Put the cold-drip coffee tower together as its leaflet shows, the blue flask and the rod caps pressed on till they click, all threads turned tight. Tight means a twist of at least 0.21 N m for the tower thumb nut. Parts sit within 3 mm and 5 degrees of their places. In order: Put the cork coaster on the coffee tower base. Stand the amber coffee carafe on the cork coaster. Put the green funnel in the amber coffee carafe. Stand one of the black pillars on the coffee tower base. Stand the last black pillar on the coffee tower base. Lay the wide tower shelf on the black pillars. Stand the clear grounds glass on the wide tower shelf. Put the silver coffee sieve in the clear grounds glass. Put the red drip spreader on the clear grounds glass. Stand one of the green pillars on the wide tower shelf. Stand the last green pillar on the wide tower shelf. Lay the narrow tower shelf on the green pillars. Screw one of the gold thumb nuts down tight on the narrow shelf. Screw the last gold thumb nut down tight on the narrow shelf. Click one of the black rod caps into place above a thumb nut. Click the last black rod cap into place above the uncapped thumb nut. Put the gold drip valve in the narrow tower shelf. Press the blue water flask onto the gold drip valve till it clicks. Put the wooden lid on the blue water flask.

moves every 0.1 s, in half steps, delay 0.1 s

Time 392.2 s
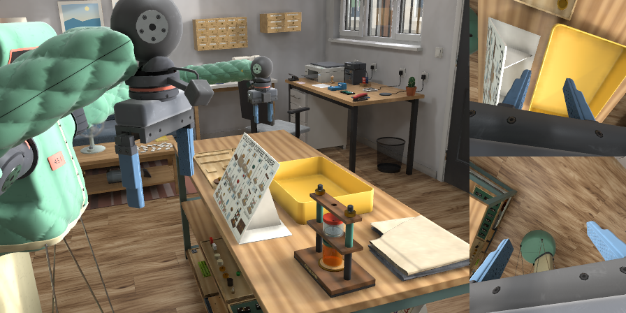C519 R473559393500600500455500411110e363560365 L525613687500600500594500534049e409574740

L486588554500500500500e475524514
L489594546e484526509
L488596544e485524507
L486598546e491526505
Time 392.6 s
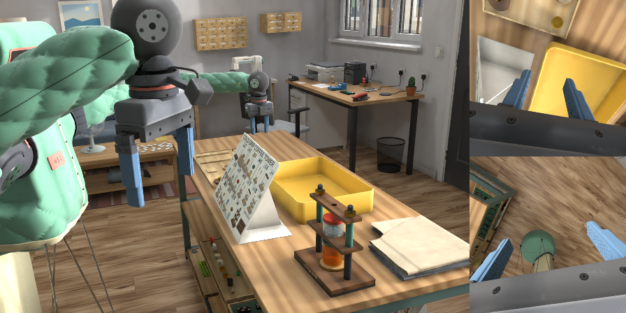C519 R473559393500600500455500411110e363560365 L523632699500600500594500534049e403579744

L488596544
L489594543
L487592543
L488582539
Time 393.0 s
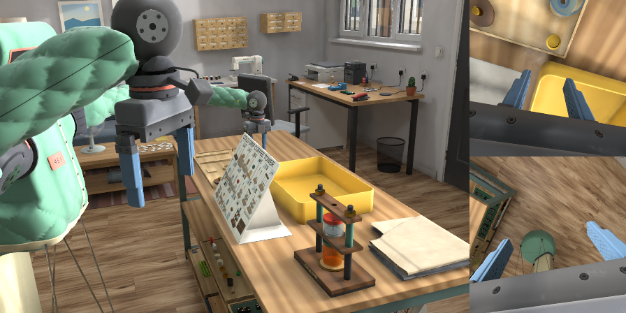C519 R473559393500600500455500411110e363560365 L521653709500600500594500534049e399584745

L490568532
L494546521
L494528515
L497512505
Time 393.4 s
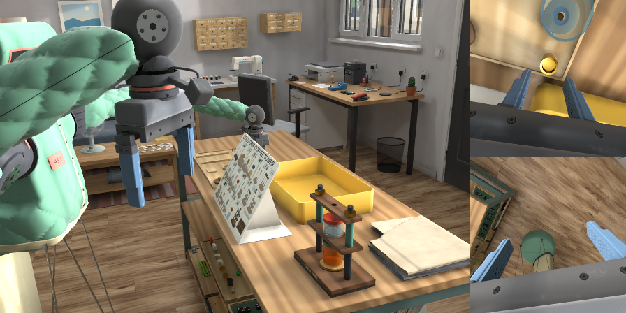C519 R473559393500600500455500411110e363560365 L519667715500600500594500534049e398587746

hold
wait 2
L498496501
hold
L499496498
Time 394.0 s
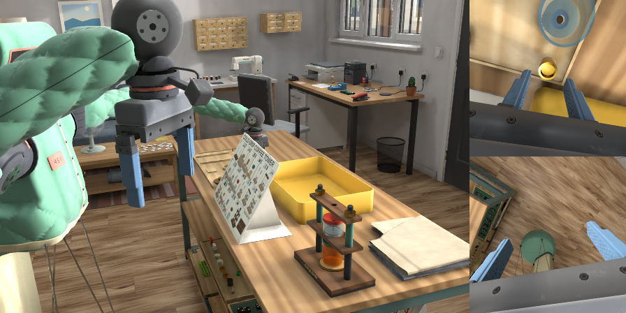C519 R473559393500600500455500411110e363560365 L519668715500600500594500534049e398588746

hold
hold
L500498500
hold
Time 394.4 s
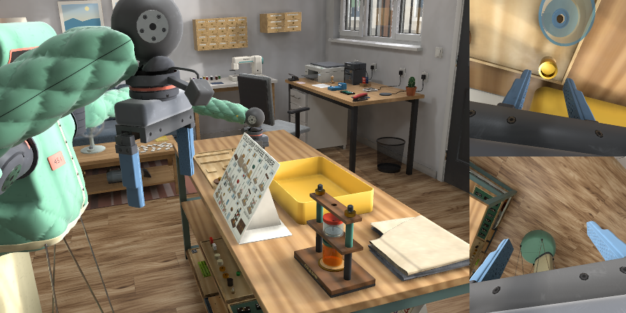C519 R473559393500600500455500411110e363560365 L519668715500600500594500534049e398588745

L497500500
L497516500e518502493
L498534501e519506492
L498542501e519510492
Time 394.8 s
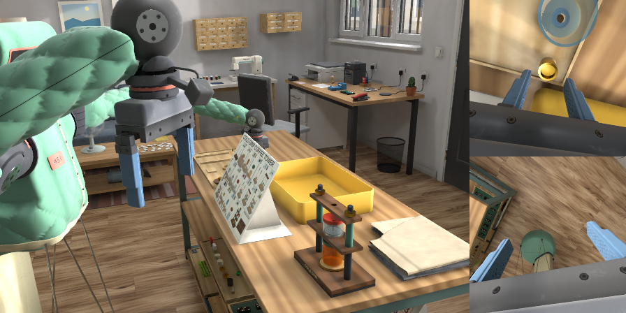C519 R473559393500600500455500411110e363560365 L519672715500600500594500534049e399588745

L497538503
L498528501
L498518501
hold
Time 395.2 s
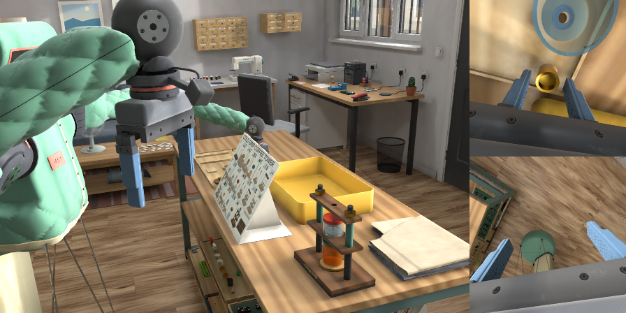C519 R473559393500600500455500411110e363560365 L519679715500600500594500534049e400590744

L497500500
L497496500500500500460
L497498500500500500460
L498498501500500500460
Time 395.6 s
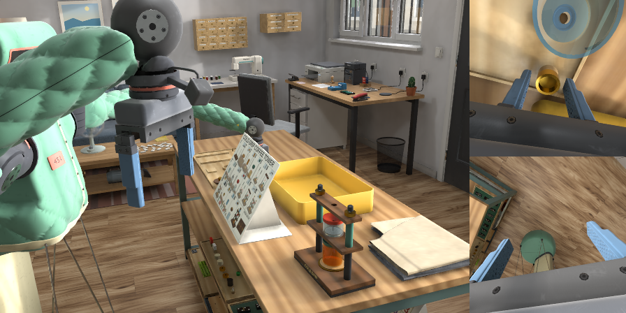C519 R473559393500600500455500411110e363560365 L519679715500600500594500534033e400590744

L498498501500500500468
L498494501
L499482498
L499468498
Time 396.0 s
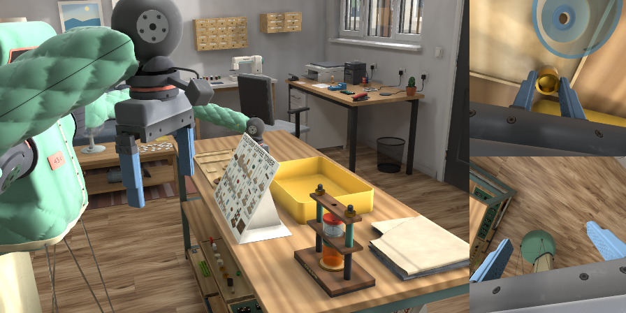C519 R473559393500600500455500411110e363560365 L519678715500600500594500534032e400589745

L498466501
L497472503
L497484500
hold
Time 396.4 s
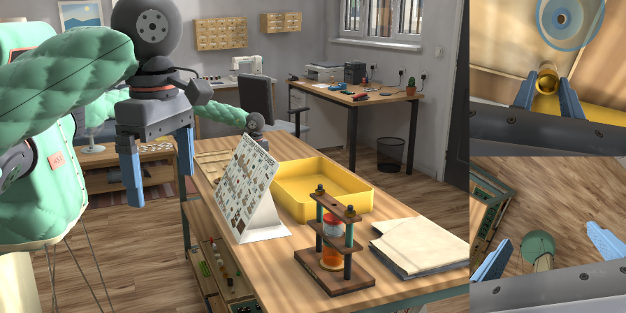C519 R473559393500600500455500411110e363560365 L519673715500600500594500534032e399588745

hold
hold
hold
hold
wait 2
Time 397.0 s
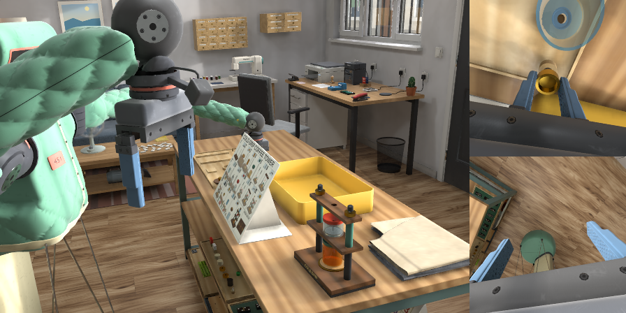C519 R473559393500600500455500411110e363560365 L519673715500600500594500534032e399588745

L497498500
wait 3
L499470493
L501442486
L504418473
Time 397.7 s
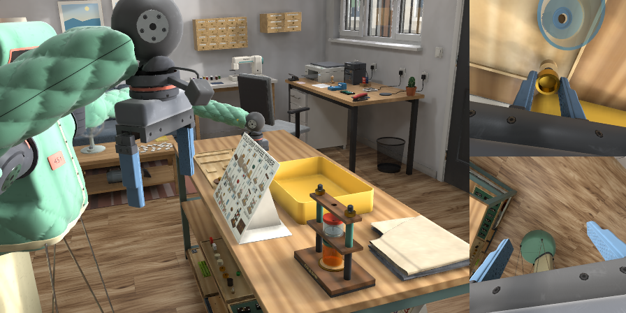C519 R473559393500600500455500411110e363560365 L519669714500600500594500534032e399587745

L507404462e520476493
L511396454
L511398451
L511404451500502500500
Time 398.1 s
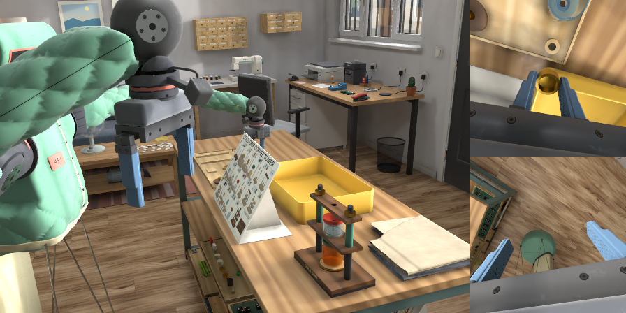C519 R473559393500600500455500411110e363560365 L521649706500600500594500534032e401582744

L511404448
L512404446500502500500
L512406443500504500500e544470478
L514414436
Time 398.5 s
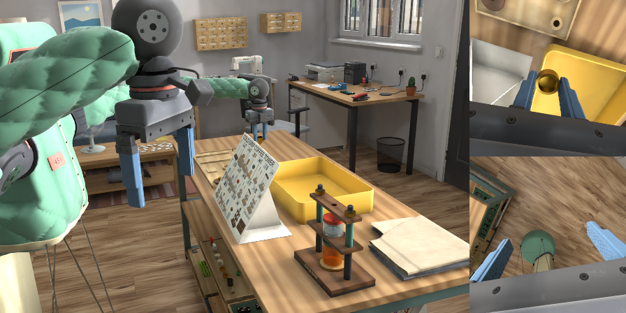C519 R473559393500600500455500411110e363560365 L524629694500600500594500533032e407577742

L516418426500504500500
L517430418498506501500
L520442409
L522464402500504500500
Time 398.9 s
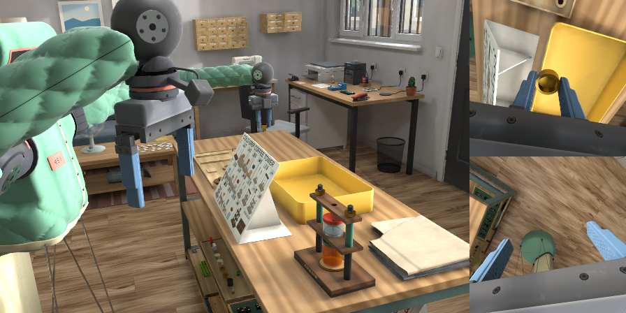C519 R473559392500600500455500411110e363560365 L528613677500600500596500529032e418572735

L523478397500506500500e574486451
L524488396500506500500e575488447
L523492397499506498500e570488446
L521498395499506498500
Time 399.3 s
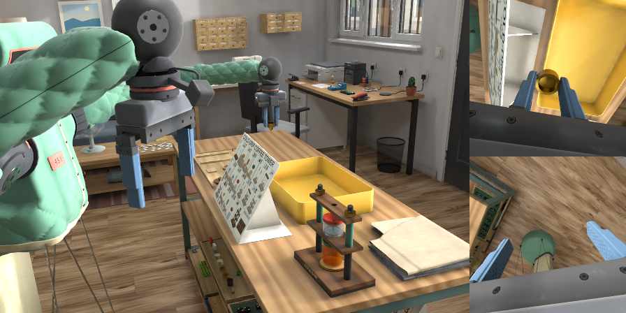C519 R473559392500600500455500411110e363560365 L534609655500600500597500526032e432569726

L523496394499506498500
L524498396500506500500
L523500397500506500500
L523498397500506500500
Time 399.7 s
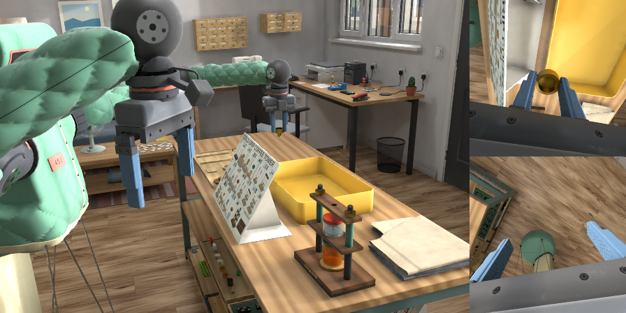C519 R473559392500600500455500411110e363560365 L539609631500600501598500521032e446568713

L523496397499506498500e567490422
L523496394499506498500
L523494397499506498500
L524498398500506500500
